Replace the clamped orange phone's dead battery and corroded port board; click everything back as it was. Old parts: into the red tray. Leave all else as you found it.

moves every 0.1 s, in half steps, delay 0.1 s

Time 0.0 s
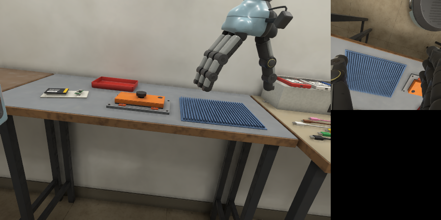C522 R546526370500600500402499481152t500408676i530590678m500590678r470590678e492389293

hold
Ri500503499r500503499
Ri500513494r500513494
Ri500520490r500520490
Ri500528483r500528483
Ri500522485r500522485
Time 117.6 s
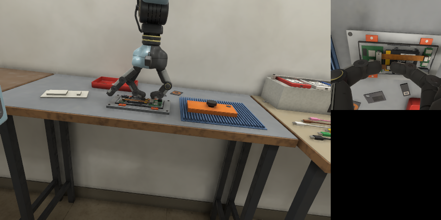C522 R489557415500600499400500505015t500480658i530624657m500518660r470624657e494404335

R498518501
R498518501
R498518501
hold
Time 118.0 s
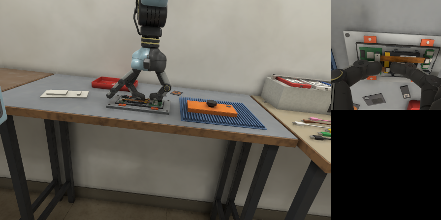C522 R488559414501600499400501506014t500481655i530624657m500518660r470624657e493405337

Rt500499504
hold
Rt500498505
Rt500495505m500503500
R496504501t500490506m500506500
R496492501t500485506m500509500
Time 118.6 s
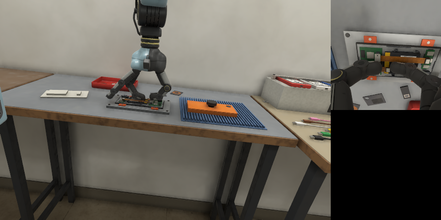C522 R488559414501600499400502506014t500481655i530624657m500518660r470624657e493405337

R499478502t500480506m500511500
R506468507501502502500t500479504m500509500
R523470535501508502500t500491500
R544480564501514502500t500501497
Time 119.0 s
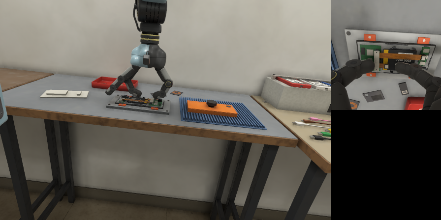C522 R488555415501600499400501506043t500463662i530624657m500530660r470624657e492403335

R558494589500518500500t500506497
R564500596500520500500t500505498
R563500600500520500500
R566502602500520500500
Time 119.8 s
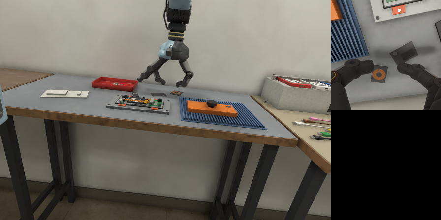C522 R510553451499600498405500531043t500465658i530624657m500532660r470624657e499424353

R530526545501512498500
R513524521
R504518505
R500512500
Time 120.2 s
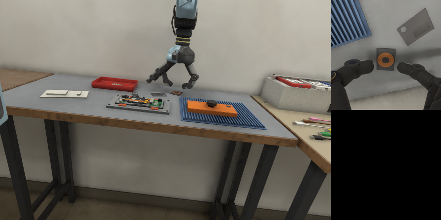C522 R517557461499600498408500539043t500465658i530624657m500532660r470624657e500434361

R500506500
hold
hold
R498510501
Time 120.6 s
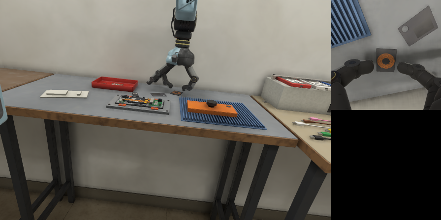C522 R517559461500600499408500539043t500465658i530624657m500532660r470624657e500435362

R498518501
R498524501
R500520500
R500516500
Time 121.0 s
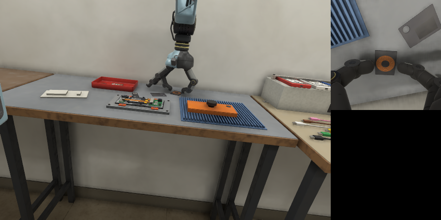C522 R517563461500600499408500539043t500465658i530624657m500532660r470624657e500436363

R500510500
hold
Rt500499500m500498499
Rt500504499i500496504m500490497r500496504
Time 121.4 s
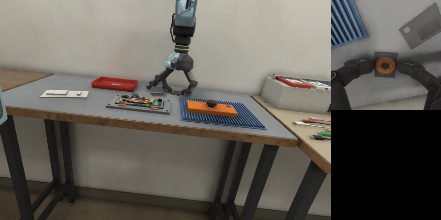C522 R517564461500600499408500539043t500465658i530624657m500532660r470624657e500437363

Rt500508497i500493506m500483493r500493506
Rt500501500i500501499m500503501r500501499
R498502501t500499500i500502498r500502498
Ri500504496m500508503r500504496
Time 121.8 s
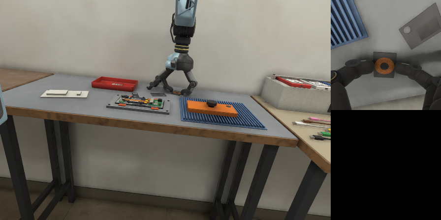C522 R517564461500600499408500539037t500467658i530622660m500527658r470622660e500437363

Rm500504501
Rm500503501
hold
Rm500503502
Rt500499501
Rt500502500m500500501
Rt500506500m500496501
hold
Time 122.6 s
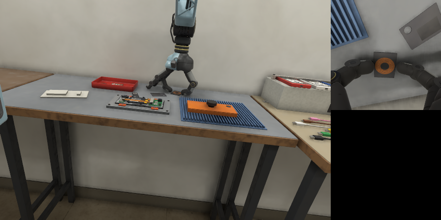C522 R517564461500600499408500539041t500466658i530624657m500531659r470625656e500437363

Rt500505500m500496501
Rt500499500m500500501
Rt500500499i500497503m500497499r500497503
Ri500496504r500495504
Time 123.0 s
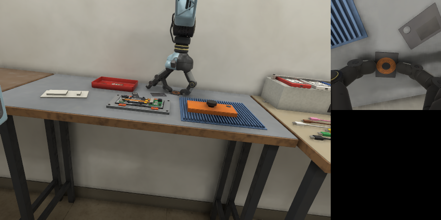C522 R517564462500600499408500539036t500470658i530624657m500529660r470625657e500437363

Rt500501499i500494505m500497499r500494505
R501496498i500492506r500493506
R501486498i500492506
R499476496500498500500i500493505r500493505
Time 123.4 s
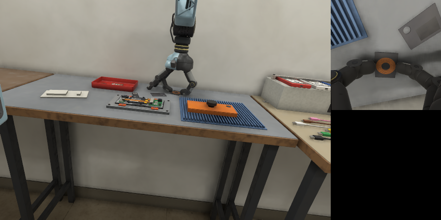C522 R517564461500600499408500539036t500469658i530618662m500528660r470619662e500437363

R485458484500492500500i500494504r500494504
R469444465499488498500r500495503
R451446441499486498500e491428448
R436466425500484500500e491428442
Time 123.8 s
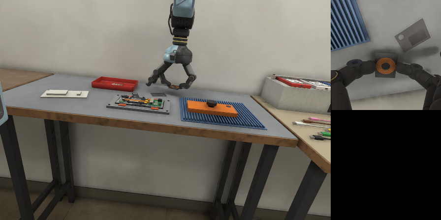C522 R513555457500600499406501534036t500469658i530611667m500528660r470612667e499430359

R429486415501484502500
R426494413499484502500
R424498414499484502500
R428500413499484502500
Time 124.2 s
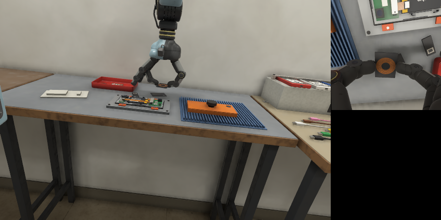C522 R501552442501600500403501524036t500469658i530611667m500528660r470611667e497416348

R426500411498484501500
R426500413498484501500
R434502424499484502500
R448504436499488502500
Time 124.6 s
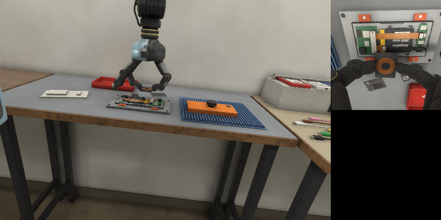C522 R485552422501600500401501511036t500469658i530611667m500528660r470611667e491405339

R466506456499492502500
R478510475
R491510492498498501500
R497508497
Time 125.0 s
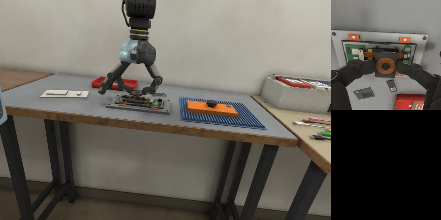C522 R479554414500600500400500506036t500469658i530611667m500528660r470611667e488400336

R500504500
hold
hold
hold
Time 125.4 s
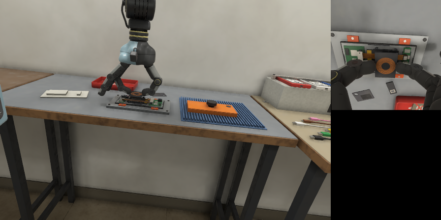C522 R478555414500600499400500506036t500469658i530611667m500528660r470611667e488401336

R500508500
R500514500t500501500i500501500m500498500r500501500
R500518500i500502499r500502499
R500516500i500503498m500499500r500503498
R500512500i500504497r500503498
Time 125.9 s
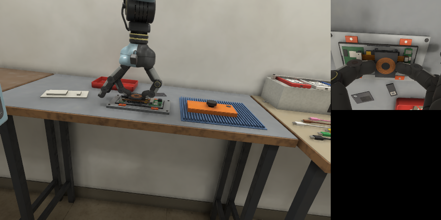C522 R479556414500600499400500506036t500469658i530612667m500528660r470612667e489402338

R500508500i500504497r500504497
Ri500504497r500504497
Ri500503498
Rr500502498
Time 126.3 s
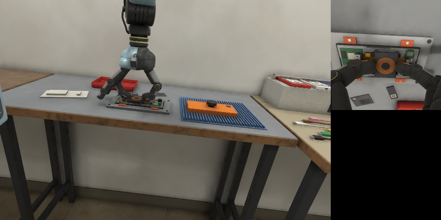C522 R479559414500600499400500506036t500469658i530616664m500528660r470616664e489403339

Ri500502499r500502499
Ri500501499r500502499
Rt500501500r500499500
Rt500500501i500499501m500499500r500499500
Rt500499500m500501500r500498501
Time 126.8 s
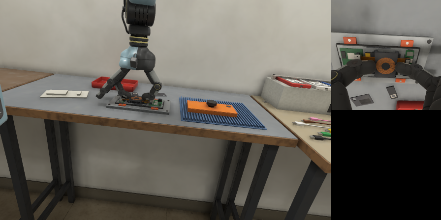C522 R479559414500600499400500506036t500469658i530619662m500528660r470620662e489403339

Rr500499500
Rt500498500m500502500r500499501
Rt500498500i500501499m500502500r500499501
Rt500496500i500503497m500504500r500509492
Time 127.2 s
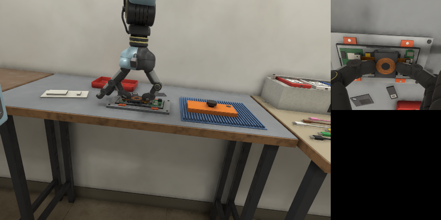C522 R479559414500600499400500506037t500468658i530619662m500529660r470611668e489403339

Rt500497500i500505496r500511491
Rr500511491
Rr500508493
R500496500i500505496r500509492
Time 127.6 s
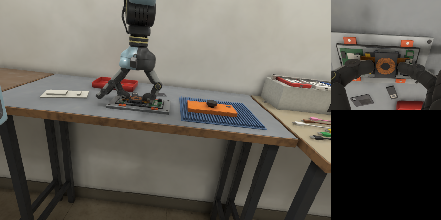C522 R479559414500600499400500506044t500465658i530619662m500532660r470616665e489403339

R500490500i500504496r500505496
R494486502i500503497
R484488503r500503497
R468494505
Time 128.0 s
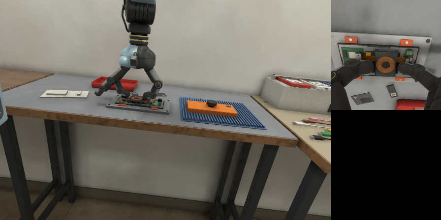C522 R479557414500600499400500506045t500465658i530624657m500533660r470623659e489402338

R456500507
R459504508
R475508505
R488512503
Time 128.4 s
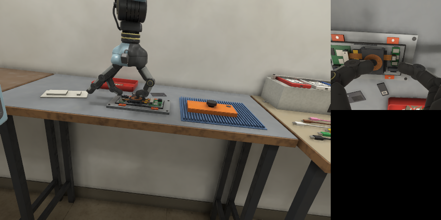C522 R472557415500600499400500506045t500465658i530625657m500533660r470624657e485401340

R496518499e511512507
R498520499e511514509
R499524498
R498524499501500502500
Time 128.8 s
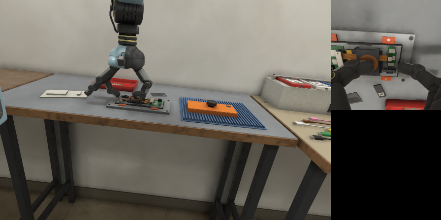C522 R470559416501600499400501506044t500465657i530625657m500533660r470625657e485402342

R498522499t500499503
Rt500499504
Rt500499505
Rt500498506
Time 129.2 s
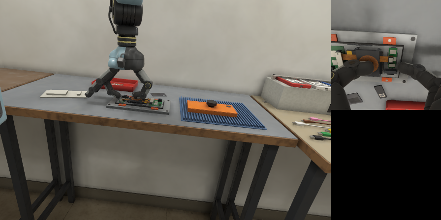C522 R470560416502600500400502506044t500466654i530625657m500533660r470625657e484402343

R498516499t500499505
R496506499t500501503i500498502m500496498r500498501
R498492499t500505501i500493506m500490496r500493506
R498480499t500500502i500501500m500500501r500501499
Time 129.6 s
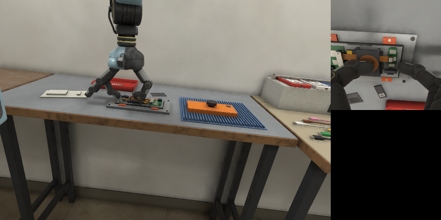C522 R470559416502600499400502506044t500465656i530625657m500532660r470624657e484402343

R503470503499504504500t500500502i500502498m500503502
R517472522501522502500r500504497
R536482544501544502500t500499501
R548494557500556500500
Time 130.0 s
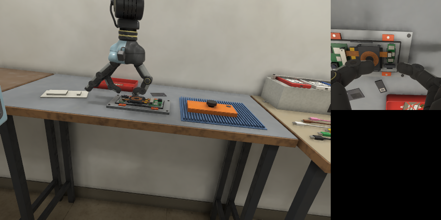C522 R471554417500600499401500511042t500466658i530624657m500531660r470625657e484400340

R549498560500558500500
R547498559500558500500
R549500559500558500500
R549500560499556498500
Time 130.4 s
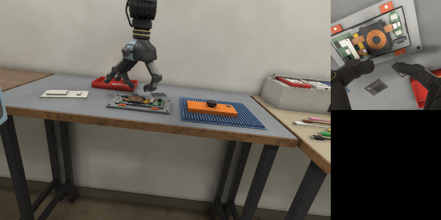C522 R480554429499600499413500549042t500466658i530625657m500532660r470625657e484404346

R547502559499556498500
R547502559501558498500
R548504557501556498500
R545510553501552498500
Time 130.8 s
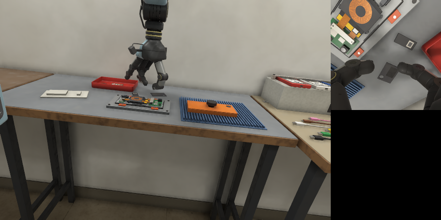C522 R490554441499600498439501580042t500466658i530625657m500532660r470625657e484409354

R536516545502546499500
R524520531502532499500
R512518513500518500500
R503514503500508500500
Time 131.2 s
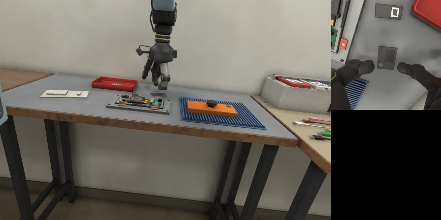C522 R497557450499600499468501595042t500466658i530625657m500532660r470625657e483416361

R500508500
R500504500
R498502501
hold
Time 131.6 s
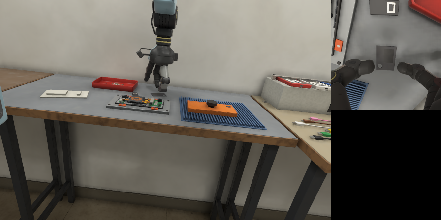C522 R498559451499600499471501596042t500466658i530625657m500532660r470625657e483417362

hold
hold
R500510500
R498520501501500498500
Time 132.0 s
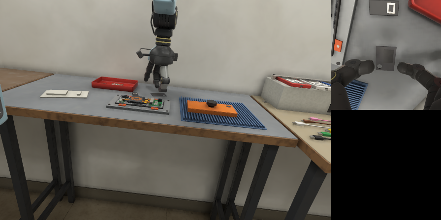C522 R497559451499600499471501596042t500466658i530625657m500532660r470625657e483417362

R498526499
R498522499
R501516498
R502512499
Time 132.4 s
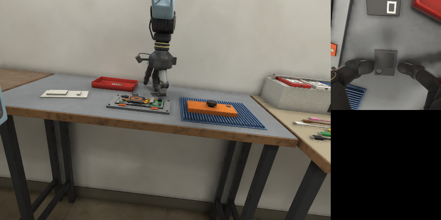C522 R497563451500600499471501596042t500466658i530625657m500532660r470625657e483419364

hold
R500502500
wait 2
Rt500505500m500497501
Rt500506500m500493501
Rt500506500m500495501
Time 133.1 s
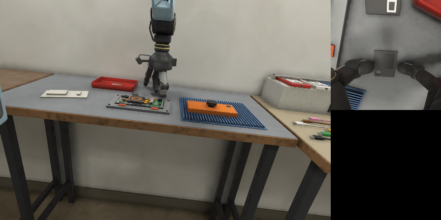C522 R497564451500600499471501596042t500466658i530625657m500532660r470625657e484420364

Rt500504500m500495500
Rt500500499i500499501m500498499
Ri500495505m500496498r500497503
R499500498i500493506r500495505
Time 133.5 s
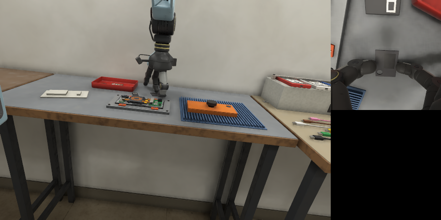C522 R497564451500600500471500596036t500470658i530624657m500529660r470625657e483420364

R499498498t500501499i500493506r500494505
R499490498500498500500t500502499r500495504
R501480498500492500500i500495504r500497502
R501466489498476501500
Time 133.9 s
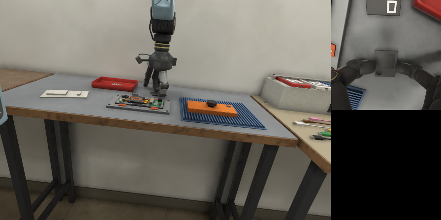C522 R497563451500600500470500595036t500469658i530618663m500528660r470616664e483419364

R499450477498456501500
R496450457500442500500e523464443
R497458440500438500500i500498501
R495476428499438502500
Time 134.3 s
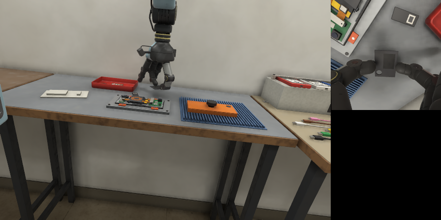C522 R497554445501600500442501582036t500469658i530615665m500528660r470612668e486414357

R497488426499436502500
R496496422498436501500i500497502r500505496
R496498422500438500500
R494500425498440501500
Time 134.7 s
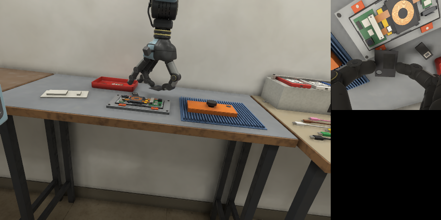C522 R497552431500600500415500553036t500469658i530613666m500528660r470612668e491407344

R495502426498440501500
R496506438498448501500
R498510457499464502500
R499510475499480502500
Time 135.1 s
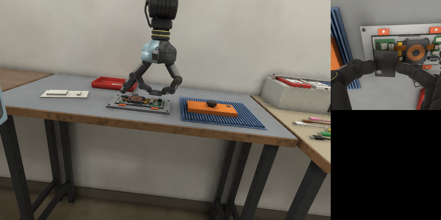C522 R496552417501600500401501515036t500469658i530611668m500528660r470612667e494403333

R499510490500492500500
R499506498
hold
hold
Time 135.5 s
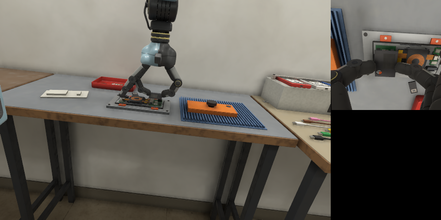C522 R495554414500600500400500505036t500469658i530611668m500528660r470612667e495404331

hold
hold
R500506500m500498500
R499512498i500502499r500506496
R499516498t500501500i500503498m500499500r500506495
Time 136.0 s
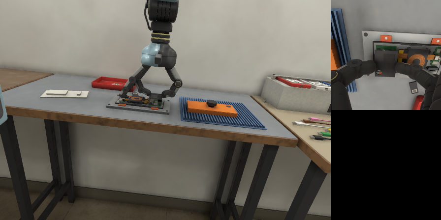C522 R496554414500600500400500506036t500469658i530611668m500528660r470612667e496404332

R500514500i500504497r500506495
R500510500i500504497
R500506500i500504497r500500499
Ri500504497r500499500
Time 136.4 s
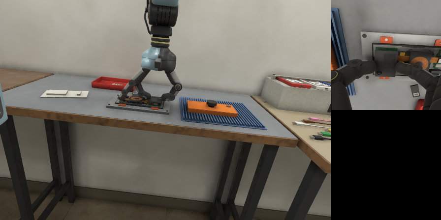C522 R496557414500600499400500506036t500469658i530614665m500528660r470618662e496405333

Rr500501500
Ri500502498r500502499
hold
Ri500501499
hold
Rt500501500i500500501m500499500
Rt500499500m500501500
